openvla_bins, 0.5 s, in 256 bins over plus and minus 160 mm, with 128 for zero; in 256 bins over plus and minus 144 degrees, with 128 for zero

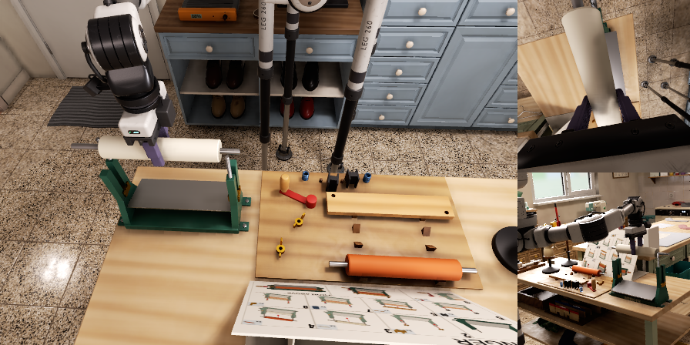R -187 -44 622, 2 60 80, 6 -80 60, 44. Base. Camera 707, -2 -60 -80

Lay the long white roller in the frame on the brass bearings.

129 166 180 128 128 128 81 128 128 128
